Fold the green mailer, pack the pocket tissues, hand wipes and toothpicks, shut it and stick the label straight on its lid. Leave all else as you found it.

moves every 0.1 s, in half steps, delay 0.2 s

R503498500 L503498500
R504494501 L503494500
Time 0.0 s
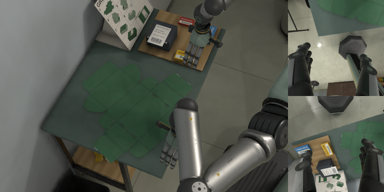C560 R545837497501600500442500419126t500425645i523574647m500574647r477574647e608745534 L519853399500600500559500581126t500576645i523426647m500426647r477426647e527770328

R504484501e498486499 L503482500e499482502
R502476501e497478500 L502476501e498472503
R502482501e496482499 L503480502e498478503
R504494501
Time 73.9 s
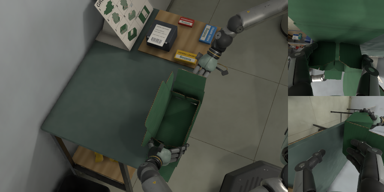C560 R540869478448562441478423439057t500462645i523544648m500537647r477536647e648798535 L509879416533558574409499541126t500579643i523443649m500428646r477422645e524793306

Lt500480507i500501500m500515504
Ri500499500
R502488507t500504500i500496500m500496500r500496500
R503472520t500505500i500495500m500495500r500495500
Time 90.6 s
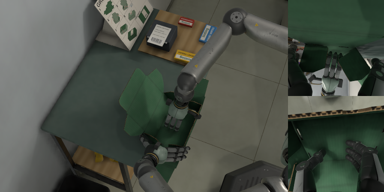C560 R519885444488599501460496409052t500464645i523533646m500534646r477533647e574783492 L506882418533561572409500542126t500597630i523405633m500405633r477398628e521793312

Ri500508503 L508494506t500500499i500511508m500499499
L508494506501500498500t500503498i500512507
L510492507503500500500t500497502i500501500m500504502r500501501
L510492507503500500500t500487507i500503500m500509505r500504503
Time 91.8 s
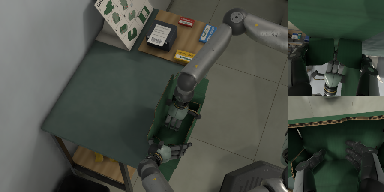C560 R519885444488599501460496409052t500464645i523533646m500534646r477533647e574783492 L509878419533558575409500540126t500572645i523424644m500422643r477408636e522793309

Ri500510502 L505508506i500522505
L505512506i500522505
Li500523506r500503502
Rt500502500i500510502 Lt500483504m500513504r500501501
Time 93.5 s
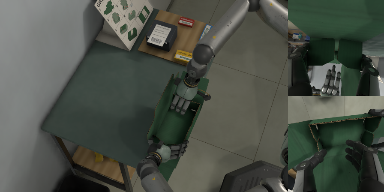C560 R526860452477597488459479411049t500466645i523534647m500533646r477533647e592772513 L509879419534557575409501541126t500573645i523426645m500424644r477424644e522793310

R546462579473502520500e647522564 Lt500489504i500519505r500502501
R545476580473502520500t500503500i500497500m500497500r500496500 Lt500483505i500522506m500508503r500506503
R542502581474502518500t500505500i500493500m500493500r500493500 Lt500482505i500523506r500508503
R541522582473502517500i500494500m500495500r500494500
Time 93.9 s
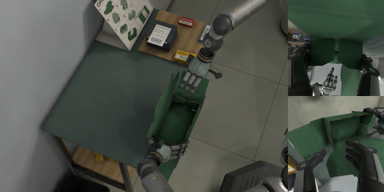C560 R535852469463588470462457418050t500466645i523533647m500533646r477533647e623776531 L509879419534557574409501541126t500574644i523426645m500424644r477422643e522793309

R540526584474502518500t500505500i500495500m500495500r500495500 Lt500486504i500518505m500505502r500504501
R541528580474502518500t500505500i500495500m500495500r500495500 Lt500489504i500517505r500501501
R537536572474502518500t500505500 Lt500491503i500516504r500498499
R529552559474502518500i500498500m500499500r500498500 Lt500493503i500514504m500505502r500497499
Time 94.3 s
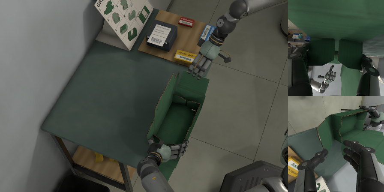C560 R543853487452575455469437429040t500470645i523527647m500527646r477527647e651785536 L509879419534558574409501541126t500573644i523426645m500424645r477424644e522793309

R522576544477502518500t500510497i500495499m500496499r500495499 Lt500494503i500513504m500504502r500497499
R513580519483502513500t500501500i500499500m500500501r500499500e493518500 Lt500492503i500515504r500499500
R497558488492502507500t500505498i500497499m500497499r500497499 Lt500484505i500520505m500507503
R485540467t500497501i500501500m500500501r500501500 L503508500502500501500t500479506i500522506m500510504r500504502
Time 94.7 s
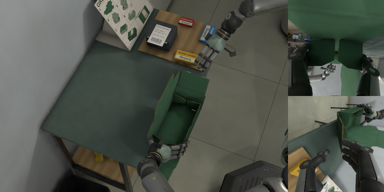C560 R549865500442558442477421443031t500475645i523523646m500524646r477523647e663792535 L509879419534558574409501541126t500575644i523426645m500424645r477421643e522793309

R484538458500500500500t500498501 Li500523505r500504501
R487528468 Lt500480505i500524505r500505502
R493512485i500501501 Lm500509503
Lt500483505i500521505m500508503r500502501
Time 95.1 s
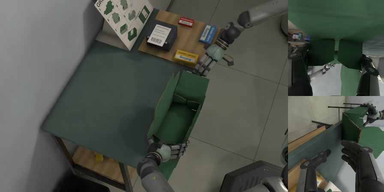C560 R547876495440554440479418447028t500477644i523522646m500523647r477522646e657795535 L509879420534557575409500541126t500573645i523426645m500424645r477422643e522793310

Lt500487504i500519505m500505502r500501501
L504508498t500490503i500518505
R501494496500498500500t500498500i500502500m500502500r500502501 Li500520505
R500484490500496497500 Lt500484505i500523506m500507503r500505502
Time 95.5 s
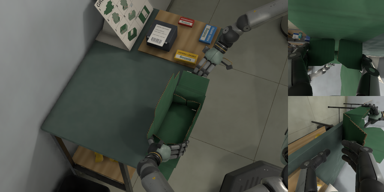C560 R546877493440554441479418447029t500476645i523523647m500523647r477523646e655795535 L509879420534557575409500541126t500573645i523426645m500424645r477422643e522793310

R496474482501494496500t500497500i500503499m500503499r500503500 Lt500483505i500523505r500506502
R491470476t500496500i500503500m500504500r500504500 Lr500506502
R487470473507500498500t500497500m500503500r500503500 Lm500506502
R489472472515500493500t500495500i500505500m500505500r500505500 Lt500488504i500518505m500505502r500502501
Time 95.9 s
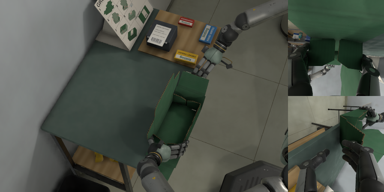C560 R545874490443555439479419446034t500474645i523525646m500525647r477525647e655794536 L510879420534557575409501541126t500573644i523427645m500424645r477423644e522793310

R487472471522500491500t500497500i500503500m500502500r500502500 Lt500490503i500516504r500499500
R485470469527500487500t500495500i500507500m500505500r500505500 Lt500492503i500514504r500498499
R485472467529500487500t500498500i500504500m500502500r500502500 Lt500493503i500513504r500497499
R483474463534500488500t500495500i500507500m500505500r500505500 Lt500491503i500515504r500499500
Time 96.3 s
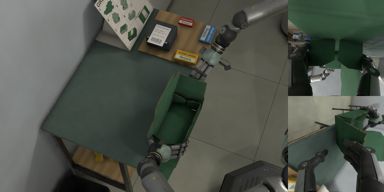C560 R542868485446565446475427436042t500469645i523529647m500529647r477529647e653792536 L510879420534557575409501541126t500574644i523427645m500424645r477423644e522793310

R485480467527500490500t500495500i500509500m500504500r500504500 Lt500485505i500519505r500505502
R490490480515500493500t500496500i500511500m500505500r500504500 Lt500479506i500521505m500509503r500510504
hold
Ri500509500m500504500r500503500
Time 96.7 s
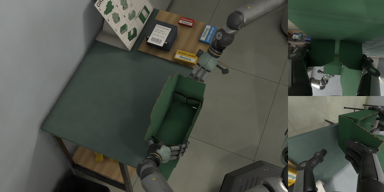C560 R540864479451578461471443423050t500465645i523532646m500532647r477533647e643787536 L509879419534557575409501541126t500575643i523427645m500423644r477421643e522793309

Rr500501500 Li500522505
R506504509496500502500t500501500i500506501m500502500r500499500 Lt500480506m500507503r500509504
R518518533486500505500m500501500r500499500e538510503
R524530548478500509500t500503500i500498501m500496500r500497500e550516502 L506506505495500504500t500481506i500521505m500506503r500510504
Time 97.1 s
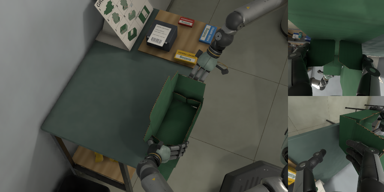C560 R540864479452579461471444423054t500464645i523535646m500535647r477535647e642787536 L509879419534557575409501541126t500575644i523427645m500424644r477422643e522793309

R524534545473500510500i500498500m500498500r500499500 L506508502491500506500
R518536536472500511500t500510498i500493499m500495499r500495499 L504508501490498507500t500487504i500517504r500503501
R514536525471500513500t500521495i500488498m500489498r500489498 L503508500490498507500t500489503i500515504r500499499
R509526514477500511500t500528491i500484497m500485497r500484497 L503508500492500504500t500495502i500508502m500503501r500499500
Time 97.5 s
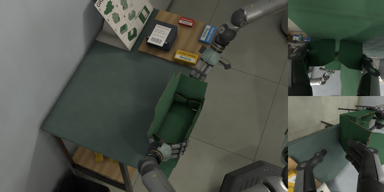C560 R544870488448568449474430433050t500466645i523536647m500534647r477533647e651790536 L510879420533561572409500541126t500574644i523427645m500425645r477424644e522792311

R505512506488502506500t500497502i500500501m500500501r500500501 L504508501496500502500t500500501i500501500m500501500r500501501
Rt500491503i500501501m500502501r500503501 L504510501t500500501i500499500m500500501
R501498498500500500500t500484505i500505502m500506502r500507502 Lt500500501m500499500r500502501
Lt500499501i500499501r500501501
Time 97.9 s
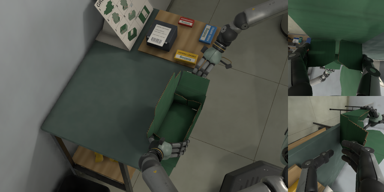C560 R545874491444557440479420444025t500482642i523526646m500525646r477524646e654794536 L510880420532565569409501541126t500576643i523427645m500424644r477422643e521790312

Lt500499501i500499500m500499500r500501501
Ri500501500r500501500 Lt500502499i500496499m500496499r500497500
L503504500m500498499r500500501
Li500498499m500501500r500503502
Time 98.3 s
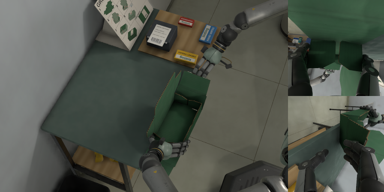C560 R545874491444557440479420444040t500471645i523528647m500528647r477528647e654794536 L510880421531565570409500541126t500578643i523425645m500421644r477419643e521790312

Li500500501m500502501r500507504
Lt500499501m500503502r500505503
Lt500497502i500499500m500501501r500504502
Lt500498501i500500499m500500499r500501501
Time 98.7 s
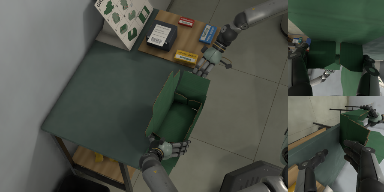C560 R545874491444557440479420444041t500470645i523529647m500529647r477529647e654794536 L510880421532565569409500541126t500581642i523422644m500421644r477418643e521790312

Lt500499500i500500499m500499499r500500499
L500504500t500501499i500499499m500498499r500499499
L500504500m500498499r500499499
Lt500502499i500498499m500498499
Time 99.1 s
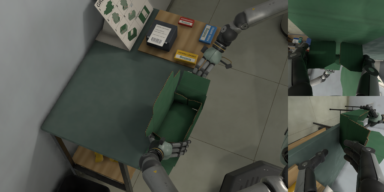C560 R545874491444557440479420444041t500470645i523529647m500529647r477529647e654794536 L510880421532565569409500541126t500581642i523422644m500421644r477417642e521790312

L501502498t500502499i500498499m500498499r500499500
Lm500498499r500499500
Lt500501499m500499499
Lr500502501
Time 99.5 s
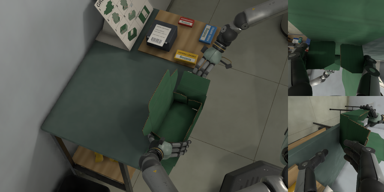C560 R545874491444557440479420444041t500470645i523529647m500529647r477529647e654794536 L510880421532565569409500541126t500583640i523420643m500419643r477413640e521791313

hold
Lr500503501
R502496497t500499500i500501500m500501500r500501500 Lt500501500r500508504
R503486490501502498500t500498500 Lt500498501i500501501m500502501r500509504
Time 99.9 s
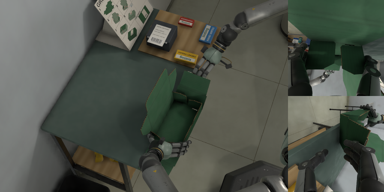C560 R545874491444557440479420444041t500470645i523529647m500529647r477529647e654794536 L510881421532565569409500541126t500584639i523420643m500418642r477413640e521791313

R500474483504504498500 Lt500494503i500503501m500503501
R493468475514504495500t500497500i500503500m500503500r500503500 Lt500492504i500504502m500504502
R488468469522502491500t500499500i500501500m500501500r500501500 Li500503501r500504502
R485468467527500487500t500496500i500505500m500504500r500504500 Lr500504502
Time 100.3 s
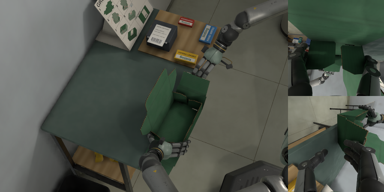C560 R545871489443559443476422442043t500469645i523529647m500529647r477530647e656793536 L510881421532565569409501541126t500583640i523422644m500420643r477418642e521791313

R483472465529500487500t500499500i500502500m500501500r500501500
R480474463532500487500t500496500i500506500m500504500r500504500 Lt500499501
R480476460533500485500t500496500i500506500m500504500r500504500e415466494 Lt500501500i500499500m500499500r500503502
R479480457533500485500i500506499e401460489 Lt500502499i500498499
